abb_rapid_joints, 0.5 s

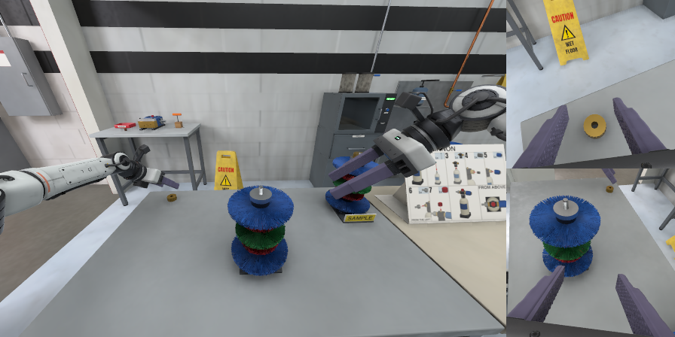R joints 110 53 -93 84 -49 71 -45, 544 -164 253, 18 68 -71, 97 -25 0, 78. L joints 97 41 -120 40 -51 35 -22, 770 444 78, 70 -10 -71, -15 -99 0, 68. Torso joints 228. Base. Camera 162 9 469, 90 8 -43, 9 -100 0
T_ROB_R: MoveAbsJ [109.6,53.1,-92.7,84.0,-48.6,70.9,-45.0], vmax, fine, tool0;
T_ROB_R: g_MoveTo 77.7;
T_ROB_L: MoveAbsJ [97.1,40.5,-119.6,39.9,-51.3,35.5,-21.9], vmax, fine, tool0;
T_ROB_L: g_MoveTo 67.7;
Set_torso [228.1];
Set_base [0.0,0.0,0.0];

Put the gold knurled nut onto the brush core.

T_ROB_L: MoveAbsJ [91.9,40.2,-117.7,39.0,-50.5,31.8,-24.1], vmax, fine, tool0;
Set_base [-0.1,0.0,0.0];
